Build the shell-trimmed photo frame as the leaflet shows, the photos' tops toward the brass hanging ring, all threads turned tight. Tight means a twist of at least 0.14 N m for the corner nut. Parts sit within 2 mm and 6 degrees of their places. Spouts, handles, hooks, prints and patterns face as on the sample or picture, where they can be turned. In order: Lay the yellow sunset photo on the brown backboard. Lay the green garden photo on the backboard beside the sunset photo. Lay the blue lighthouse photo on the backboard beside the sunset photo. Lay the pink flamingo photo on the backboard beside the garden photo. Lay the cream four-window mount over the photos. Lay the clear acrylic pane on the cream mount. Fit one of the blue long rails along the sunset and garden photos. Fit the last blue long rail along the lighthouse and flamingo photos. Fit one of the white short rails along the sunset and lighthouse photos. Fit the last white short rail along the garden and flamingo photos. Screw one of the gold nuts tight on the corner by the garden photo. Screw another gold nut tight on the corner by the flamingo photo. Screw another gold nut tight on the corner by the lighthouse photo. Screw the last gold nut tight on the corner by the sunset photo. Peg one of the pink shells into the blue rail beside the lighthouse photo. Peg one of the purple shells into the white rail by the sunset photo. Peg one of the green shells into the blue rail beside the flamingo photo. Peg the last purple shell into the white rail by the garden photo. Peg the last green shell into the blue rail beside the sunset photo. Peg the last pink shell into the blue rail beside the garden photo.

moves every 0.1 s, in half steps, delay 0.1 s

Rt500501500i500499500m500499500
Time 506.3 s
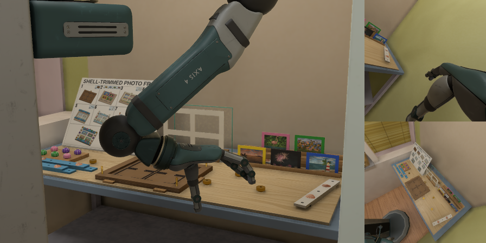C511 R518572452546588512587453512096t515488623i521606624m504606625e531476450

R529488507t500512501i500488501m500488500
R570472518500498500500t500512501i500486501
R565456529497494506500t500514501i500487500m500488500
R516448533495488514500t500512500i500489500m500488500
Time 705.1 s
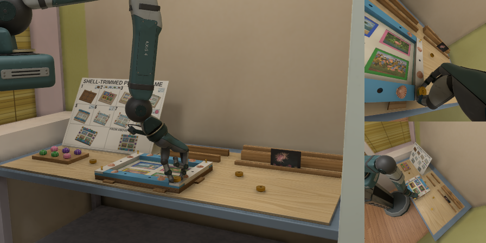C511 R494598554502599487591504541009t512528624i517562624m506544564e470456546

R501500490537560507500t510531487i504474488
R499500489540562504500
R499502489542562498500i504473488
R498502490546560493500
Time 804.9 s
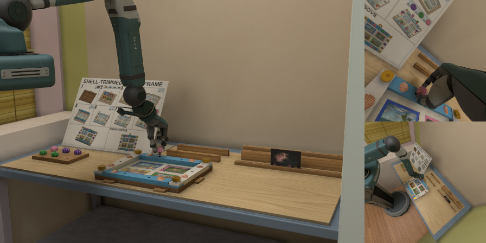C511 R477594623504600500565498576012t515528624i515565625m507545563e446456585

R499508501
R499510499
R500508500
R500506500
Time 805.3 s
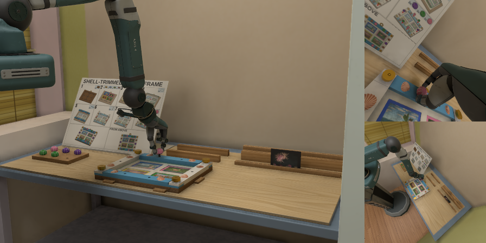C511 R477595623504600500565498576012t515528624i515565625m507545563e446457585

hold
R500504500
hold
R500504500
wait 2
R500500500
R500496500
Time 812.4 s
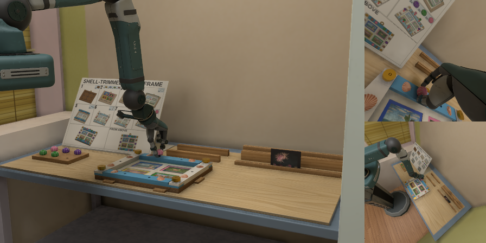C511 R477596623504600500565497576011t512528624i518564625m507545563e447459586

R503512497
hold
hold
hold
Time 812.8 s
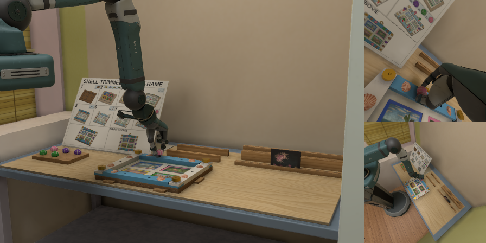C511 R477597623504600500565497576011t516528624i517564625m507545563e447459586

R500514497t507536485i505467484
R498516496t506537484i505466483
R498518496t506537483
R498520496
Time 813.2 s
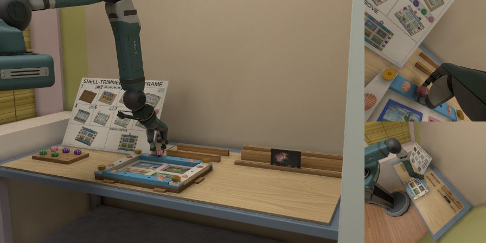C511 R477597623504600500565497576011t518528624i515564625m507545563e447459586

Rt502537484i507465483
hold
hold
R500512497t500532487i506470486
R500506497t499528490i505473489
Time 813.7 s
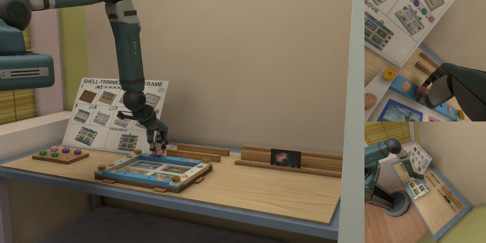C511 R477597623504600500565497576011t519528624i515564625m507545563e447459586

R500502497t499526491i505476491
R498498496t499524492i504478492
R498496496t499523493i502479492
R499498499t501521493i499479492
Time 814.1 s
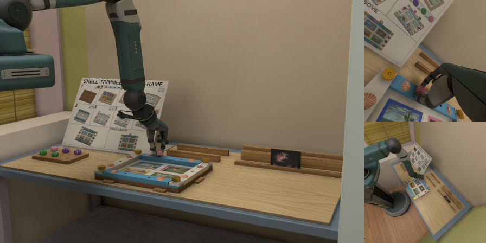C511 R477597623504600500565497576011t517528624i520564626m507545563e447459585

Rt503521494i501480493
Rt503520494i502481494
hold
R500502500i502482494
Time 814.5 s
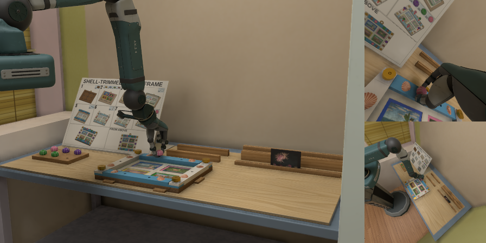C511 R477597623504600500565498576012t517528624i515565625m507545563e447458585

R500504500
R500506500t503519494
R501510499
Ri503482494
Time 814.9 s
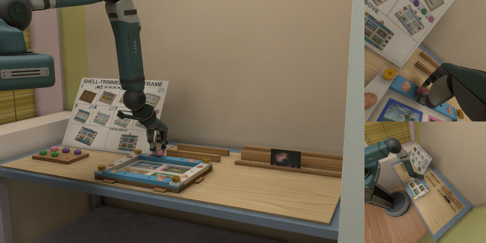C511 R477597623504600500565497576012t517528624i515565625m507545563e447459585

hold
R500508500
hold
Rt501514496i502487496
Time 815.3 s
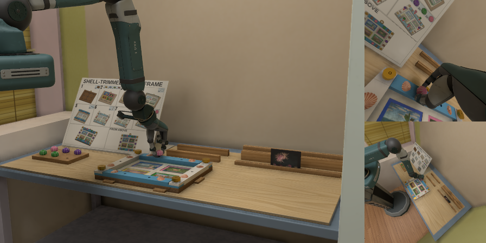C511 R477597623504600500565497576012t518528624i515564625m507545563e447459585

R501504499t500505499i500495499
R501500499t500499500i500501500
Rt500497500i500503500
Rt500496500i500505500
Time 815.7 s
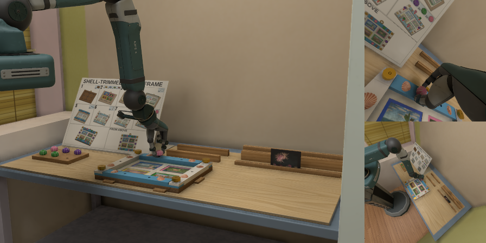C511 R477597623504600500565498576014t518526624i515566625m507545563e447459585

R500500500t498495500i500506500m500499505
Rt498497500i500504500m499499506
Rm499500506
Rm500500506
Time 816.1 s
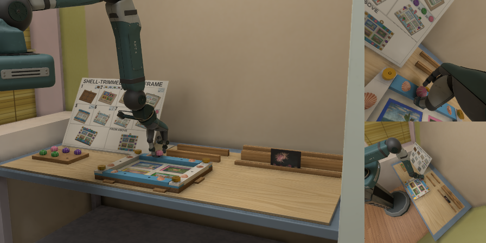C511 R477597623504600500565498576021t516522624i515572625m506544568e447459585

Rt499506500i500495500m500500506
R500498500t499505500
R500496500t499505500i500494500
Rt499499500i500494500
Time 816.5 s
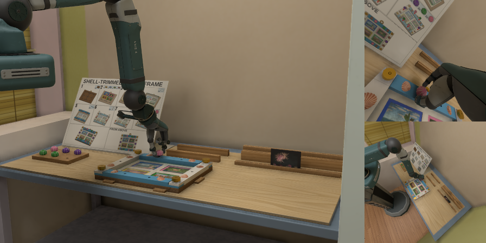C511 R477597623504600500565498576015t515526625i515567626m506544574e447458585

Rt500499500i501494500
Rt501506499i501495499
Rt501515496i502487495m500500497
R500504497t502523493i503479492
R501506499t502523493i504478492m500500497
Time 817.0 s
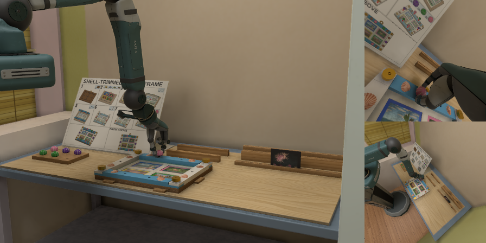C511 R477597623504600500565498576012t515527624i515564625m506544572e447459585

R500508500t502523493m500500497
R500510500i503478492m500500497
R500514500m500500497
R500516500m500500497
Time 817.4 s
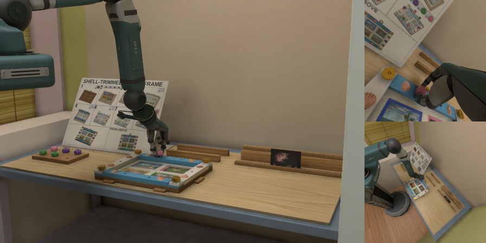C511 R477597623504600500566497576012t516527624i517564625m506544569e447459585

hold
Rm500500497
hold
Rm500500497
Rt503528490i503475489m500501498
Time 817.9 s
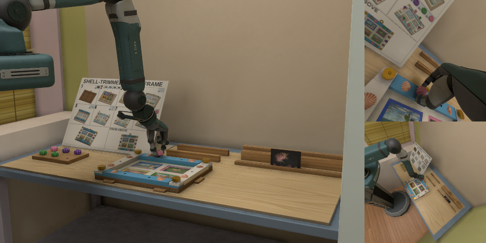C511 R477597623504600500565497576012t515527624i516564625m506544565e447459585

R500516500t505537484i506466483
R500518500t505539482i507465482
R500520497i507465482
R501524499
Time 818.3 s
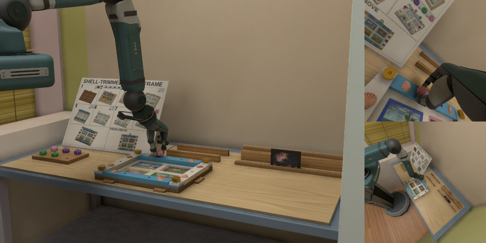C511 R477597623504600500565497576011t515528624i516564625m506545563e447460586

R500526500
R500530500
hold
hold
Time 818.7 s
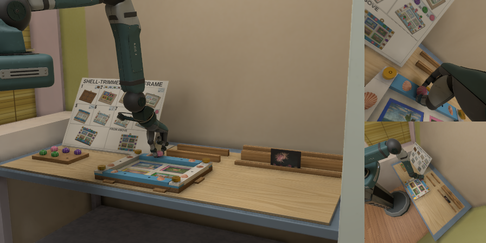C511 R477598623504600500565497576011t515528624i516563625m506545563e447461586

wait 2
R500516497t502521494i503481493
R500508497t500499500i500499500
R500504497t500498500i500502500
R499502499t500496500i500503500
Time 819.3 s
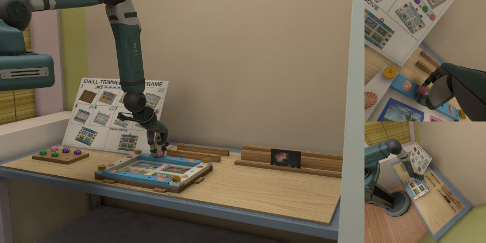C511 R477598623504600500565497576014t515526624i515565625m506545563e447460586

R499494499t500494500i500506500m500499503
R500490500i500506500m500499507
Rt500497500m500498507
Ri500501500m500500506
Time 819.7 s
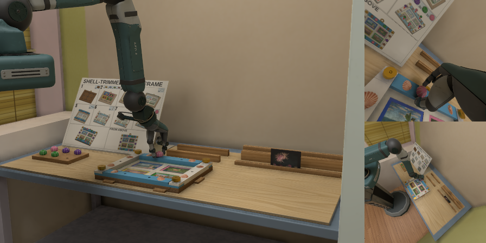C511 R477597623504600500565498576022t515521624i515572625m506544568e447459585

Rt501501500m500500504
Rm500500503
Rt500504501i499497501m500500502
R500498500
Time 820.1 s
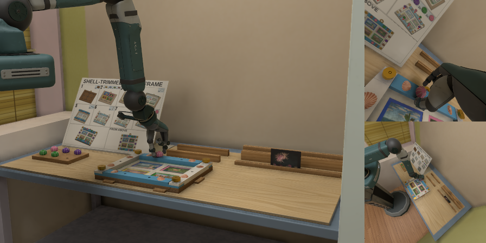C511 R477597623504600500565498576022t515521624i515572625m506543573e447459585

R501496499t500504500i500495500
Rt500505500i500493500
Rt500505500i500493500
Rt500504500i501493500
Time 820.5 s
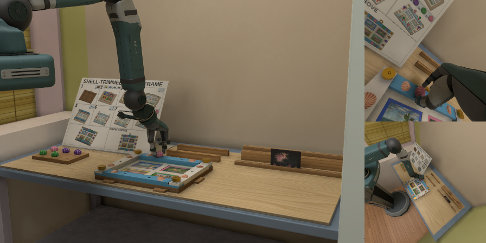C511 R478597623504600500565498576014t515526624i515567626m507543574e447459585

Rt501507498i502490497
R500506500t502523492i504476490m500500498
R500512500t504536484i507465482m500500497
R499516499500500500500t505539482i508463481m500500497
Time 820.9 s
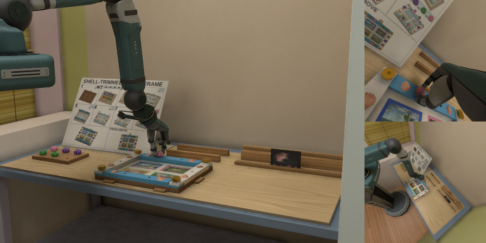C511 R478597623504600500565497576010t515528624i515563625m507543572e447459585

R499520499t504536485i506467484m500500497
R500526500t504530488i506471487m500500497
R500530500t503525491i505475490m500500497
Rt502522493i504479492m500500497
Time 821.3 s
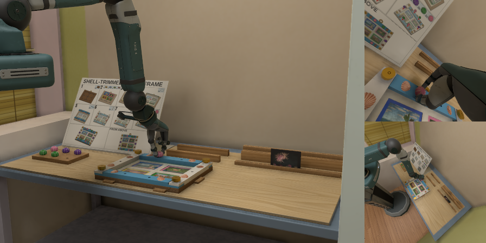C511 R478598623505600500565497576011t515527624i515563625m507544568e447460586

hold
Rt503525492i504477491m500501498
Rt503526491i503476490
Rt502520494i502481493
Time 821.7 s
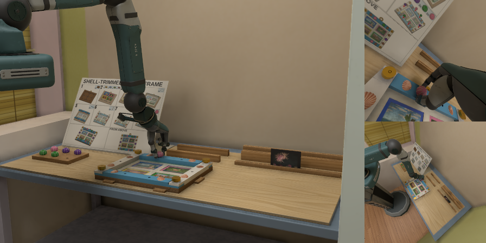C511 R478599623505600500565497576012t514527624i515563625m507544566e447461586

R500510497t501507499i502493499m500499501
R500504497t500499500i501501500
R499502499t500497500i501503500
R499498499t500495500i500504500
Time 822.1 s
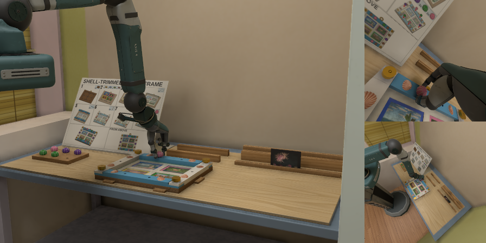C511 R478599623504600500565497576015t514525624i516566625m507544567e447461586

R499482499t501492500i500508500m500500503
R500462500t501495500i500508500m500500505
R499444501t501498500i500505500m499500506
R490440505500498500500i499501500
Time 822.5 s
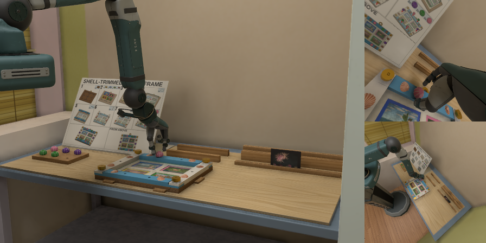C511 R477594623504600500565497576025t515519624i516574625m507543570e447457585

R453456517500490500500
R411480530499480501500m500500501
R380498540499474501500
R371506545499470501500
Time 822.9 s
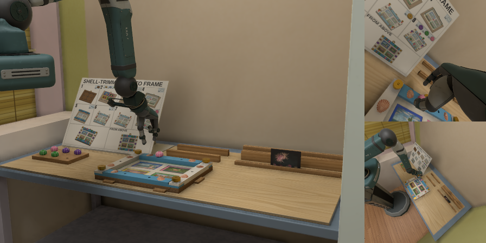C511 R462586628504600500556498583025t515519624i515574625m506543573e437448589

R366506547499470501500
R366508547500468503500
R364508547500468503500
R364508547500468503500
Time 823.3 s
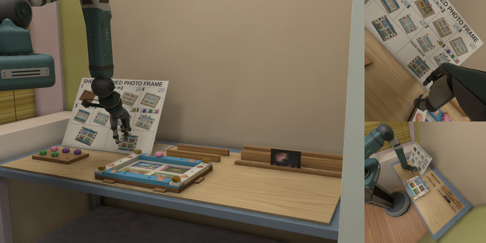C511 R436588637503600500537499593025t515519624i515574625m506543574e422448598

R364508547500468503500
R364508547499468501500
R368508545499468501500
R380512540500472500500
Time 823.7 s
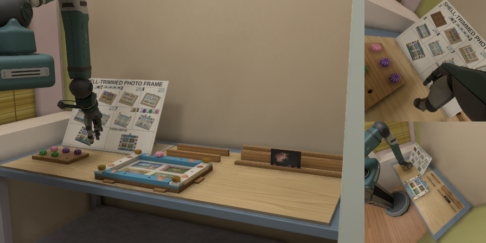C511 R409589646503600500514500599025t515519624i515574625m506543574e405450604

R416524527501482501500
R455534514501492501500
R483528504
hold
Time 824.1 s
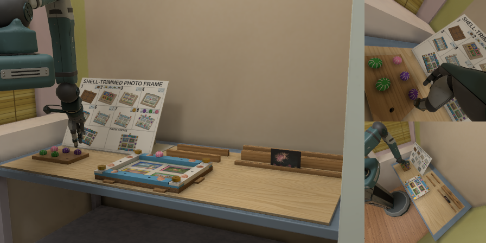C511 R398595650502600500506500600025t515519624i515574625m506543574e397455606

R497500500500500500500
hold
R500500500
R500502500
R500514500
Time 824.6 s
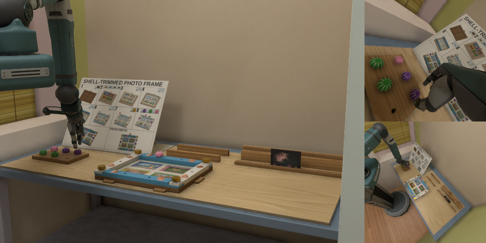C511 R397595650502600500505500600025t515519624i515574625m506543574e397455606

R500526500
R501532499
R501530499
R500520500
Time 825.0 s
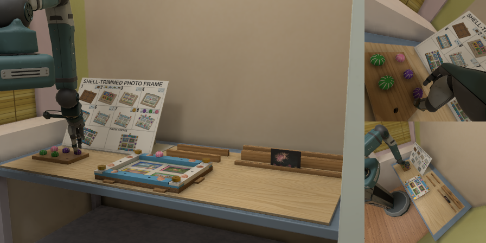C511 R397600650502600500506500600025t515519624i515574625m506543574e397461608

hold
hold
hold
Rt500504500i500495500
hold
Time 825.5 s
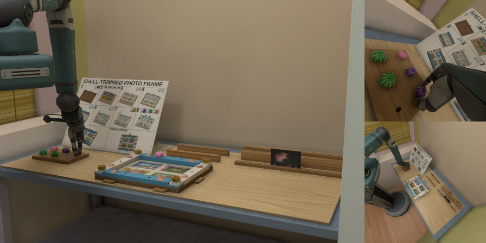C511 R397602650502600500506500600024t515519624i515574625m506543574e397462608

Rt500504500i500495500
Rt500503500i500495500
Rt500503500i500495500
Rt500503500i500495500
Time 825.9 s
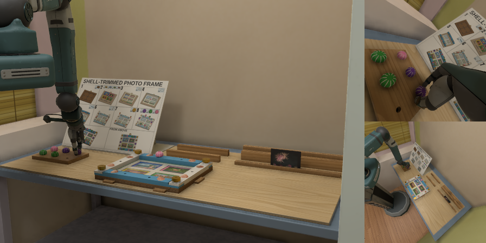C511 R397602650502600500506500600016t515524624i515567625m506543574e397462608

Rt500503500i500495500
Rt500501500i500497499
Rt500508498i501491497m500500499
Rt501516496i502485495m500500497
Rt501518495i502484495
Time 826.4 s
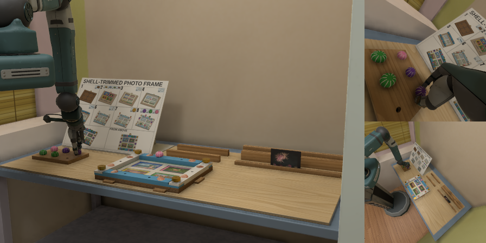C511 R397602650502600500506500600013t515525624i515564625m506543573e397462608

Rt501518495i503483495m500500497
Rm500500497
Rm500500497
Rm500500497
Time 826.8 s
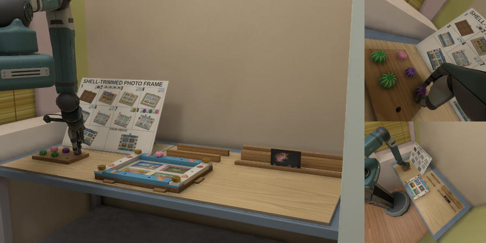C511 R397602650502600500506500600012t515526624i516564625m506543569e397462608

R501488499
R503468497500502500500m500500497
R523460480500506500500
R556466453500514500500
